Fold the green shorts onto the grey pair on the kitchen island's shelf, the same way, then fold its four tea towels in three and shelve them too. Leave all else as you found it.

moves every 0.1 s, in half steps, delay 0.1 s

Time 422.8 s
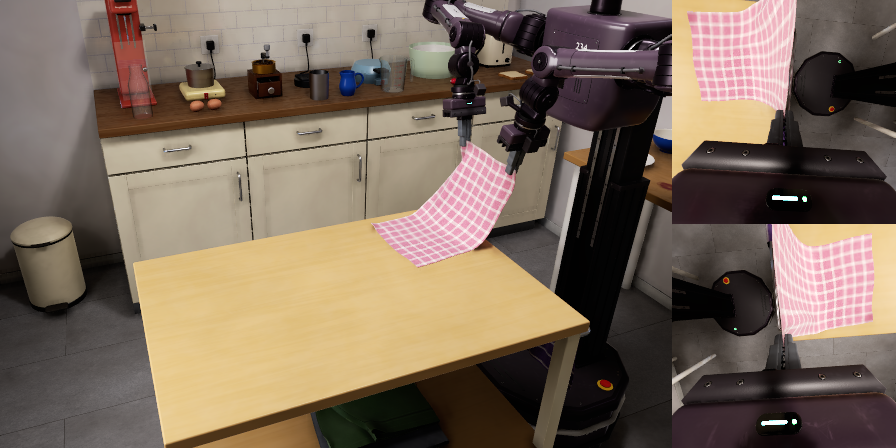C528 R595643635507597477407498464002e587562724 L614643588490597522593501536002e661560513

L504498502
hold
hold
hold
R507500494 L507500494
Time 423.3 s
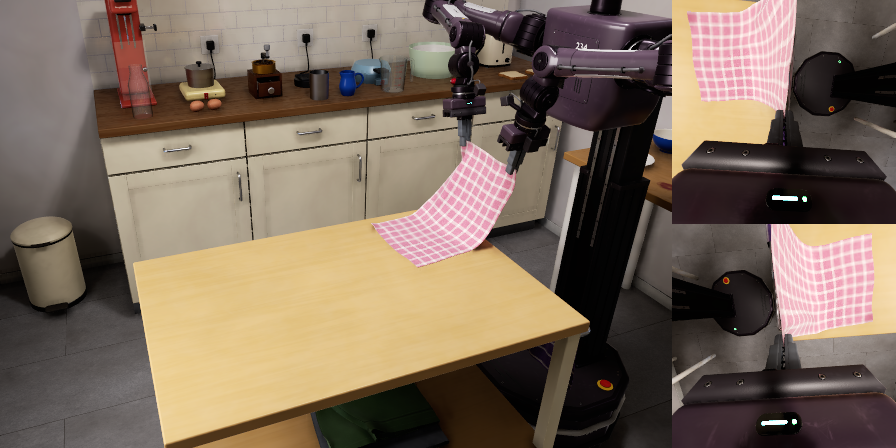C528 R595643635507597477407498464002e587562724 L614643588490597522593501536002e661560513

R510500487 L509500489
R511498485 L509500484
R511498485 L509500484501498503500
L508500492
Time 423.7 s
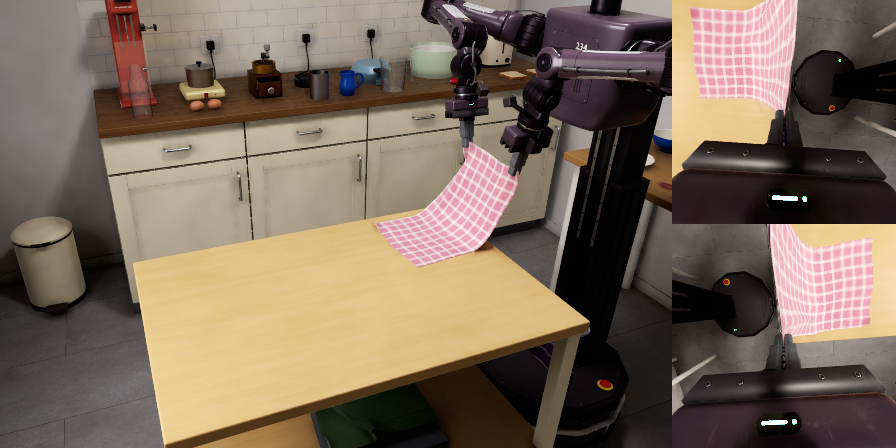C528 R597643632507597477407498464002e585561720 L616643584489597522593502537002e665561511

L504498500500500500500
hold
hold
L502500501
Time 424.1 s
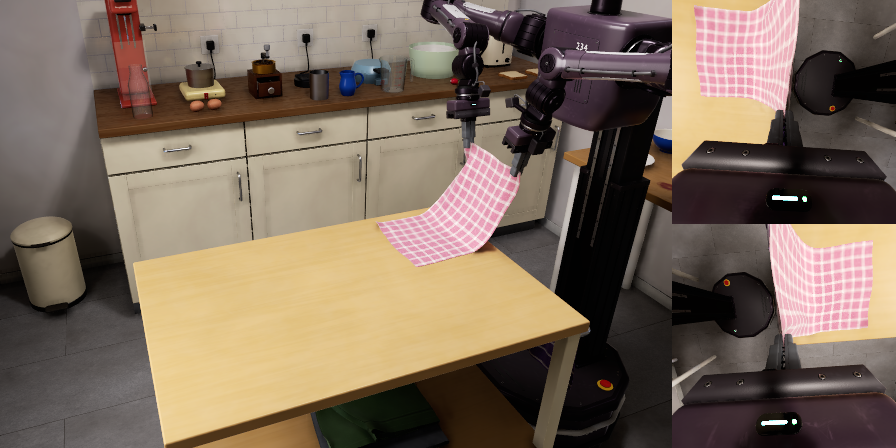C528 R597643632507597477407498464002e585561720 L616643585489597522593502537002e666561511

hold
L503500499
L503500499
hold
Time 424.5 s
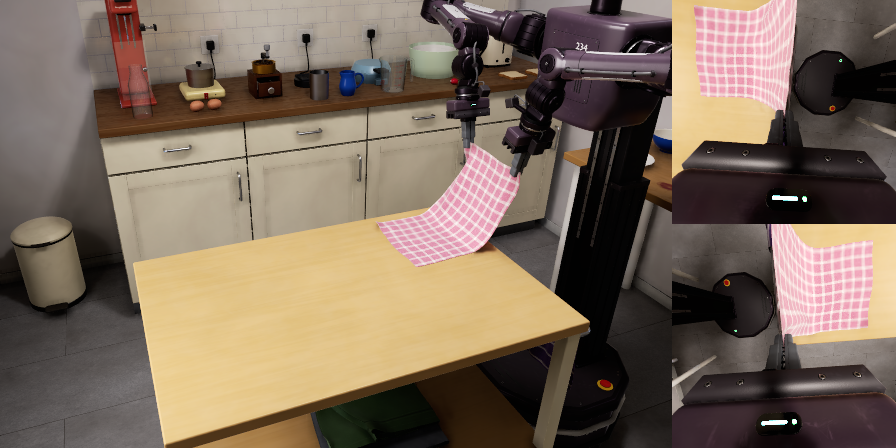C528 R597643632507597477407498464002e585561720 L616643584489597522593502537002e666561510

hold
R498510499502498496500 L498510499502500496500
R494524498503498493500 L494524498501500492500
R491538496503500488500 L490538498503500488500
R486548496504500486500 L486548498506500487500
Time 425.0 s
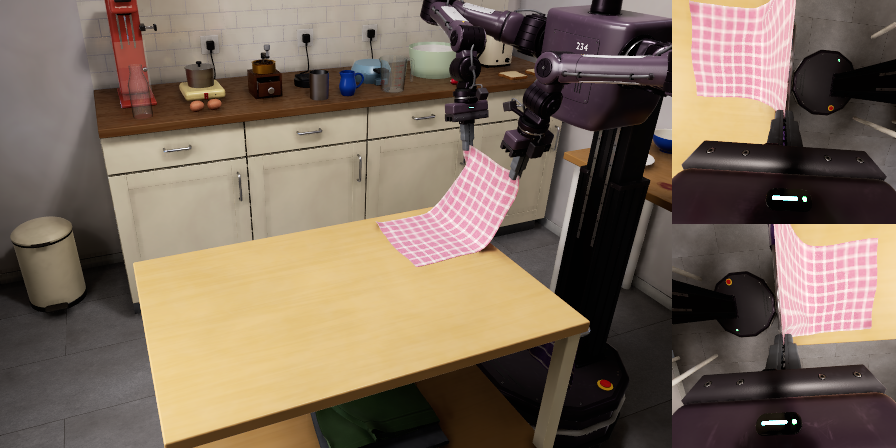C528 R596647632511597479407502463002e583564718 L615647584493597523593498537002e662563511

R482550496506500485500 L484550497506500485500
R480548496506500485500 L482548496507500483500
R478548495505500485500e485516465 L479546493507500483500
R476546494505500483500 L477546492505500483500
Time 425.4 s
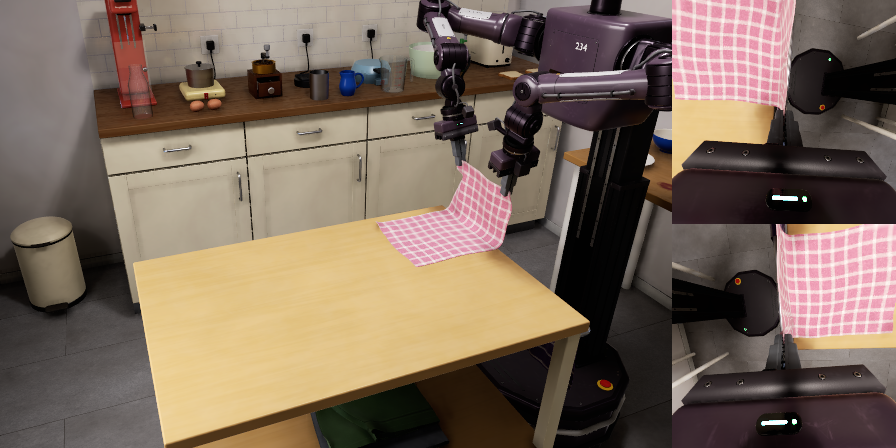C528 R591660630524596483409517463002e579568712 L610660583507596529592483536002e655569514

R476544494507500483500 L475544493505500485500e455514524
R476546496507500483500 L474544495506500485500
R474544495507500483500 L474544495507500483500
R475542493507502483500 L475544493508500482500
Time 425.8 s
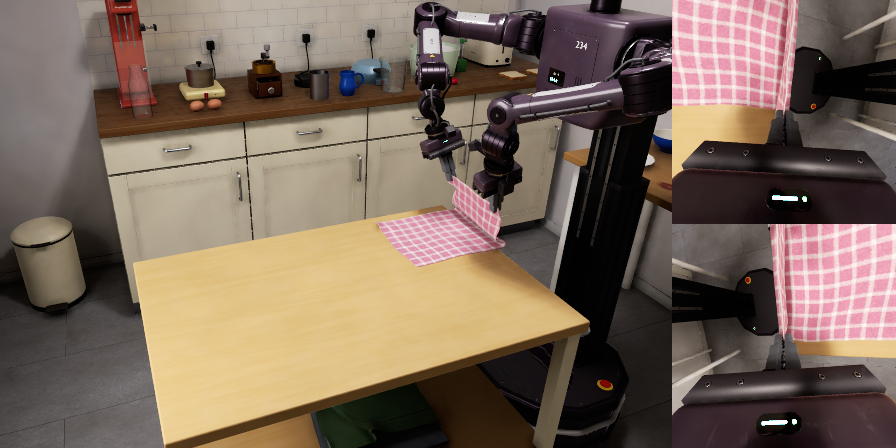C528 R586669629535593488411529464002e576572702 L604669581517593533589471535002e646573519

R473542492507502483500 L473542492508500482500
R473542492506500481500 L475542493506500481500
R473542492506500481500 L475542493506500481500
R474542495508500482500 L475542493507500483500
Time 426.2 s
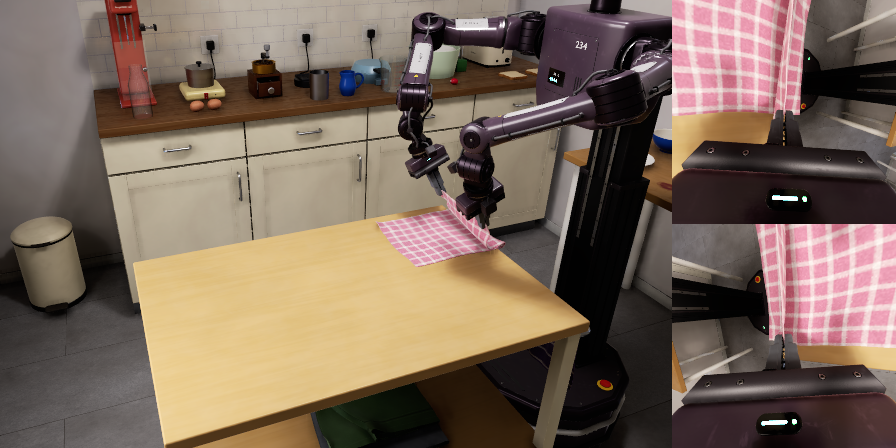C528 R578680627550586493417545467002e574579689 L597680579533586538583454532002e635580529

R476542496508500482500 L475544493507500483500
R476542494507500483500 L476542494505500483500
R480534496506500487500 L482532496504500486500
R486522496503500493500 L487522499504500491500
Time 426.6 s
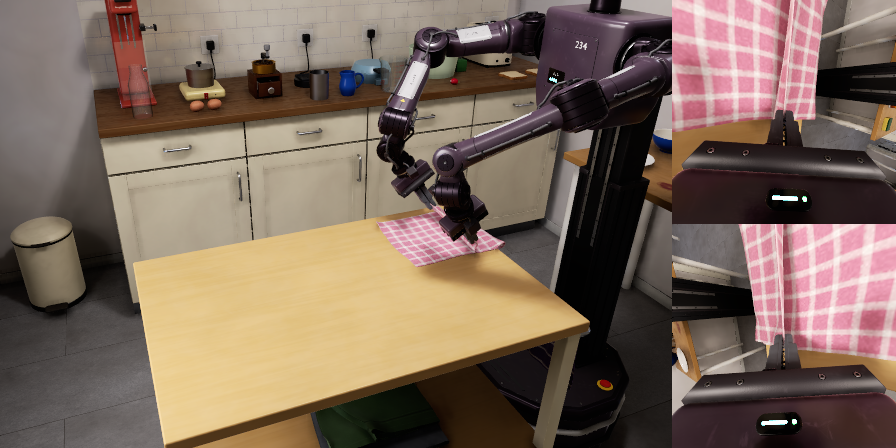C528 R573688626560580497423556469002e575587671 L592688578542580542577444530002e625588544

R496508498 L494510499
R502500501
hold
R504500502501500498500 L507502499
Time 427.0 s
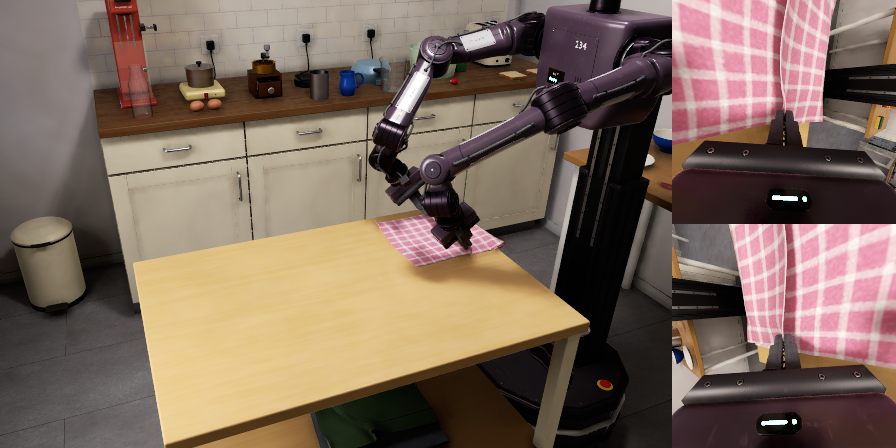C528 R571690625562579498425558470002e576588668 L590690578544578544575441529002e623590549

hold
hold
hold
hold
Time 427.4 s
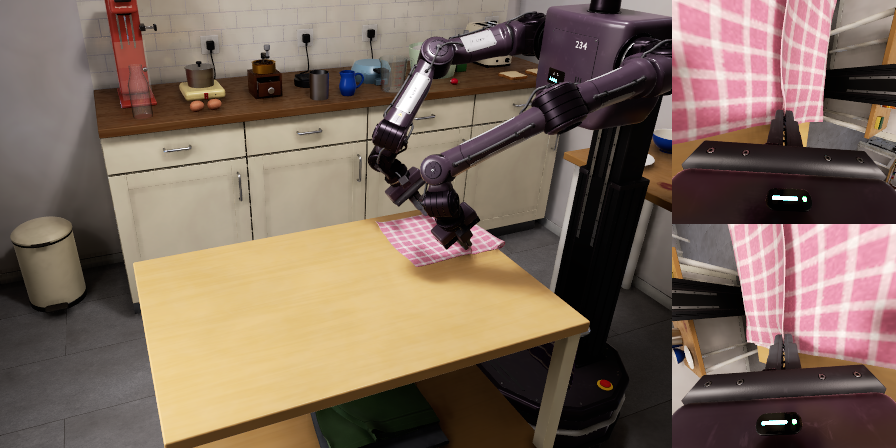C528 R571691625562578498425559470002e577589667 L590690578544578544575441529002e623590549

R503498503502500501500 L508504501498498499500
R502498505502502501510 L507506503497498501510
R502496505 L506504501497500501500
R503494503500500500522 L506498501498500499522
R503492503 L504494500
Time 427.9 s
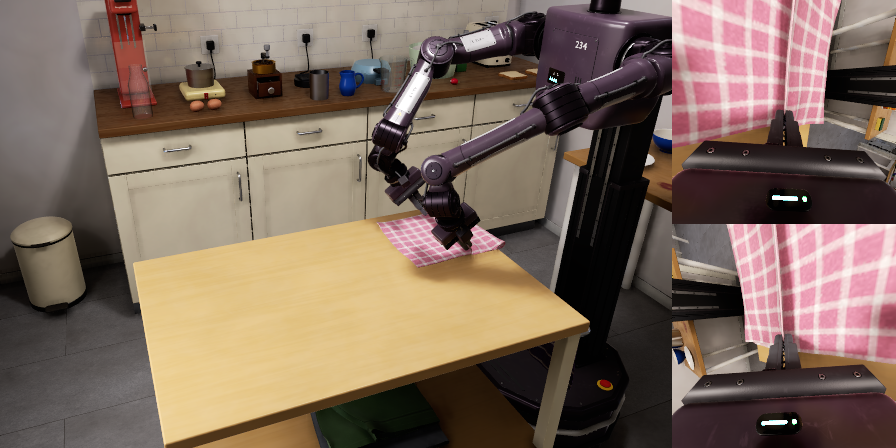C528 R571690626562579498425559471002e576588668 L590691578544579543575441530002e623590549

R502492501500500500524 L502494501500500500518
R500494500 L501494498
R500496500 L501496498
R500496500 L500496500
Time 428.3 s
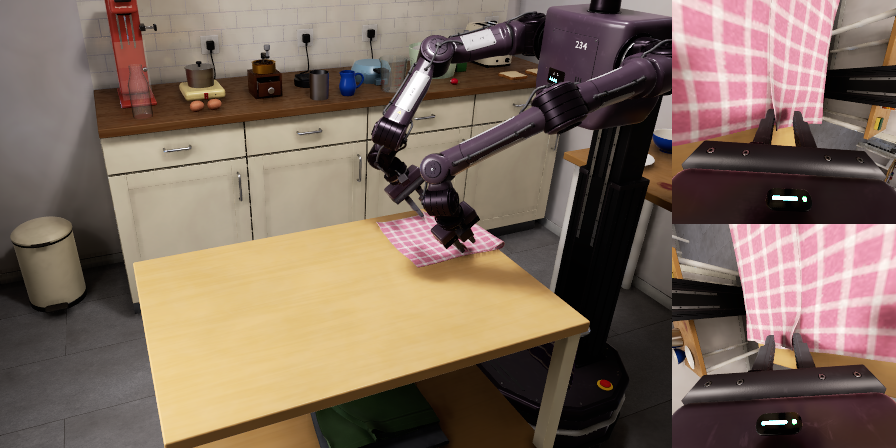C528 R570689626562579498425559470026e576588667 L589690578544579543575441530026e623590549

R498496499 L498496499
R493496497499500502500 L493496497499500502500e494498513
R485494494498500506503 L485494494498500506503e493496510
R476490490498500510500 L479490489495500511500
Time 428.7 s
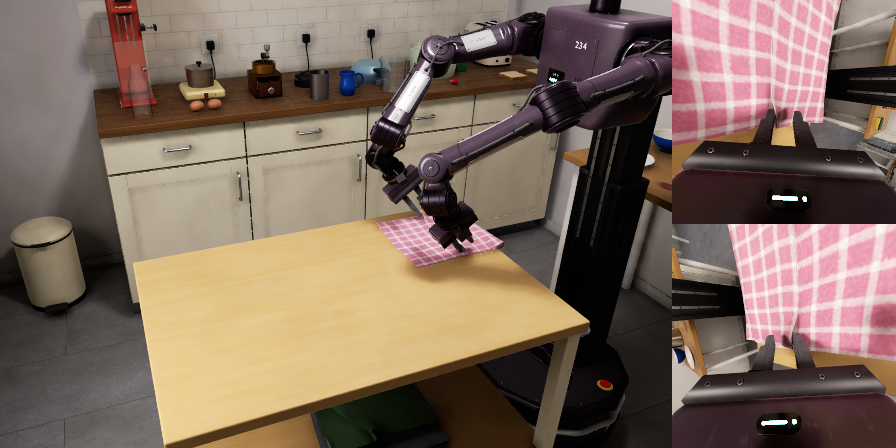C528 R568689625561579498424558470026e576588666 L587689577544579543576442531026e622589550

R470486489495500515508 L471486487494500515508
R470488489497498523500 L469486486488502519500
R467488490499496528506 L469488486484504521514
R468488488501496529500 L469488486481504522500
